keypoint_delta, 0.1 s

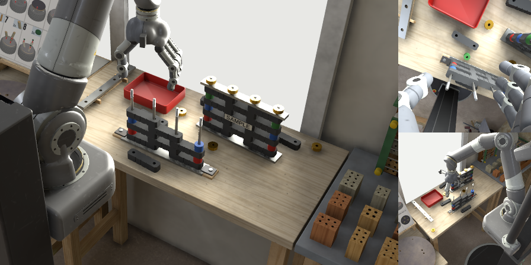R -83 927 1368, 1 100 -1, 99 -1 -16, 114, tips 0 -69 176, 30 68 178, 0 68 178, -30 68 178. Base. Camera 1975, 4 63 77, 100 -6 0

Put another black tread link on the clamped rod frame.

R505511517504499535492500464t500499500i500500500m500501501r500500501 B500500500
